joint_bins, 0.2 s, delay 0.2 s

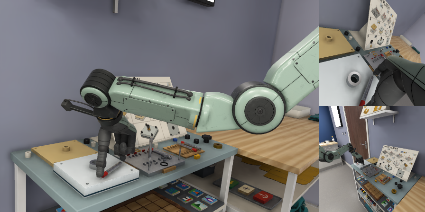R joints -40 34 63 -37 -102 95, 618 289 56, 0 0 -100, 48 -88 0, 76, tips 20 -9 148, 19 119 150, 8 53 89, -13 48 80. Torso joints 706. Base. Camera -4 691 377, 73 -66 -19, -65 -75 9

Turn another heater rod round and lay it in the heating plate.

131 112 159 133 147 76 169 128 128 128 128 128 128 128 128 128 128 128 128 128 128 128 128
